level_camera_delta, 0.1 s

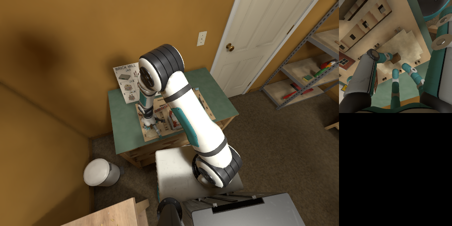R -133 863 408, 0 100 0, -94 0 -35, 34, tips 0 -25 146, 112 -37 129, 15 20 146, -15 21 146, -111 -36 131. Base. Camera 920, 0 86 51, 100 0 0

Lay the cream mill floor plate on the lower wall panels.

R499502500500500500501t500500500i499500501m500500500r500499500l498499498 B500500500
